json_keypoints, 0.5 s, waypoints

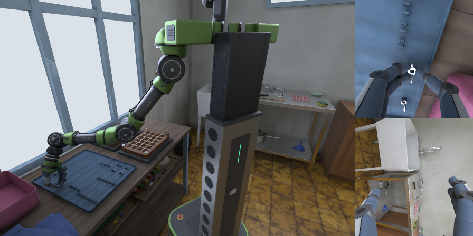R 432 -608 307, 65 -71 -28, 19 -21 96, 126, tips 0 -75 146, 12 74 147, -12 74 147. L 276 794 36, 0 1 -100, -65 76 1, 6, tips 0 12 146, 12 -12 147, -12 -12 147. Base. Camera -654 619 721, 79 -46 -40, -51 -86 -1
{"right": {"points": [354.9, -522.3, 340.1, 418.9, -592.7, 236.7, 445.9, -622.7, 377.1], "thumb": [0.0, -74.9, 145.6], "index": [11.5, 73.7, 146.7], "middle": [-11.5, 73.7, 146.7]}, "left": {"points": [276.1, 792.6, 156.3, 267.7, 804.0, 36.4, 285.0, 784.0, 36.2], "thumb": [0.0, 11.5, 145.6], "index": [11.5, -12.4, 146.7], "middle": [-11.5, -11.5, 146.9]}, "base": [0.0, 0.0, 0.000]}

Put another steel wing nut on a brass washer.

{"right": {"points": [355.1, -523.1, 339.6, 419.0, -593.4, 236.2, 446.1, -623.5, 376.5], "index": [11.5, 73.6, 146.8], "middle": [-11.5, 73.6, 146.8]}, "left": {"points": [321.7, 658.5, 220.6, 337.3, 694.4, 106.7, 355.4, 686.0, 108.3], "thumb": [0.0, 6.0, 143.1], "index": [11.5, -7.0, 144.9], "middle": [-11.5, -7.2, 145.3]}}
